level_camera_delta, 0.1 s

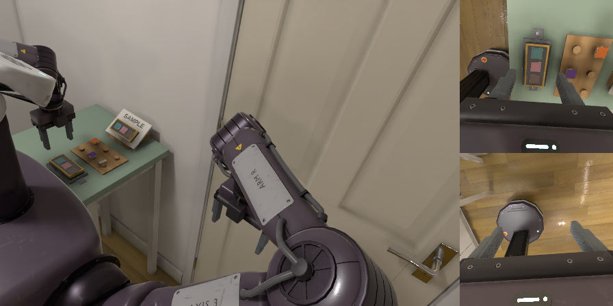R 113 565 450, 0 100 0, 79 0 -61, 110. L -435 687 829, 0 100 0, 58 0 81, 66. Base. Camera 1663, 10 61 78, 99 -17 0

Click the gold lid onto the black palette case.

R500501501 L495490504500500500500 B500500500
